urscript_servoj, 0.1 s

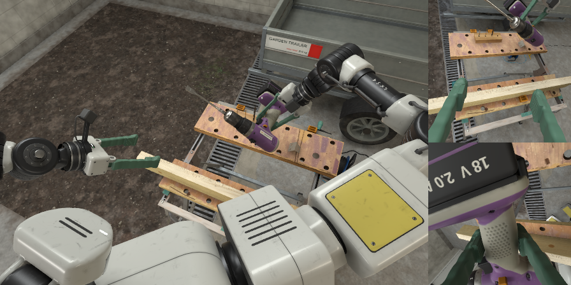R joints 1 102 26 94 -61 40 -20, 522 -521 229, 21 55 -81, -70 -50 -52, 40. L joints 126 18 -64 124 -70 -9 -46, 459 -105 384, 22 -72 -66, -91 -39 12, 96. Torso joints 396. Camera 52 -193 948, 53 -15 -83, -35 -94 -6
servoj([0.0252, 1.7871, 0.4458, 1.6426, -1.0657, 0.6978, -0.3536]) # right
rq_move(173) # right
servoj([2.2054, 0.3061, -1.1146, 2.1662, -1.2263, -0.1563, -0.7964]) # left
rq_move(58) # left
set_torso([0.396])

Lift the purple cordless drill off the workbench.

servoj([-0.0226, 1.7423, 0.4956, 1.6784, -0.9811, 0.7692, -0.1336]) # right
rq_move(252) # right
servoj([2.2080, 0.2866, -1.1244, 2.1645, -1.2323, -0.1939, -0.7416]) # left
